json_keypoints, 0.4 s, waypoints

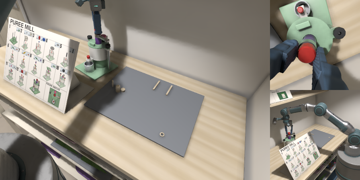R 696 259 212, 0 -1 -100, 66 75 0, 30. Base. Camera 113 -322 546, 64 36 -68, 54 -84 6
{"arm": {"points": [695.3, 259.5, 332.3, 679.4, 239.9, 212.4, 712.3, 277.7, 212.3]}, "base": [0.0, 0.0, 0.000]}

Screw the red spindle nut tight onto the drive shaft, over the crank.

{"arm": {"points": [693.7, 261.2, 333.4, 676.8, 234.2, 213.4, 711.6, 287.0, 213.3]}, "base": [0.2, 0.0, -0.001]}
